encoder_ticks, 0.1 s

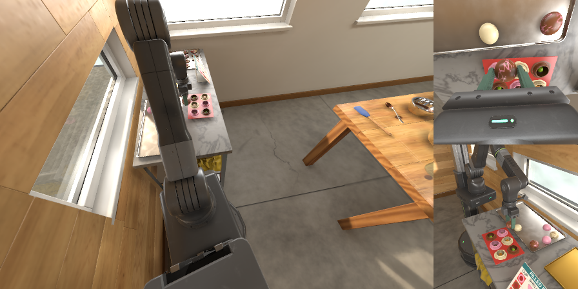R joints 6 51 70 0 59 -83, 636 -125 101, 0 0 -100, 97 -23 0, 50. Torso joints 462. Base. Camera -101 -27 692, 52 -21 -83, -37 -93 0
2116,2624,2849,2049,2715,1107,50,462,0,0,2048

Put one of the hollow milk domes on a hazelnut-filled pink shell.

2144,2603,2905,2048,2683,1079,47,462,0,0,2048
